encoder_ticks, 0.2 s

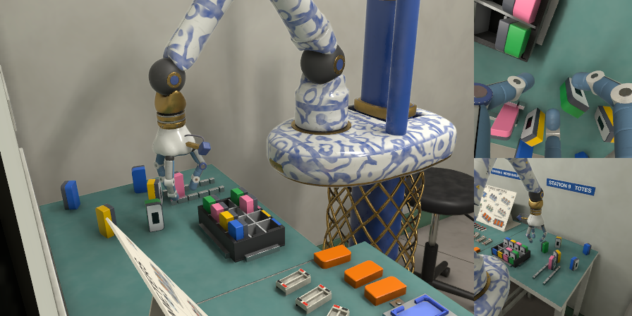R joints -15 33 -9 108 5 40 10, 497 59 106, -1 -2 -100, 99 -11 0, 47, tips 0 -32 147, 28 16 147, -27 16 147. Torso joints 561. Base. Camera 791 946 553, -41 -83 -38, -89 46 -4
1874,2421,1950,3282,2108,2500,2163,47,0,-32,147,28,16,147,-27,16,147,561,0,0,2048

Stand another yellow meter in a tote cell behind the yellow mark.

1969,2494,2011,3139,2066,2563,1936,48,0,-32,147,28,16,147,-27,16,147,561,0,0,2048
